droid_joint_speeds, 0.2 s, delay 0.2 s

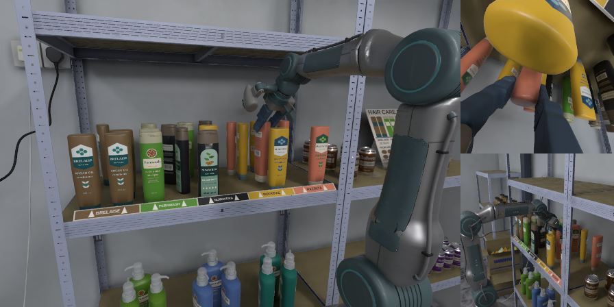R joints -2 -10 101 12 48 -15, 535 57 1227, 65 18 -74, -23 97 3, 38. Torso joints 43. Base. Camera -295 415 1333, 93 -29 -22, -29 -96 1

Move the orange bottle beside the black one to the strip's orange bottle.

[-0.07, 0.06, -0.06, -0.70, 0.04, 1.05, 0.68, 0.000, 0.000, 0.000, 0.00]
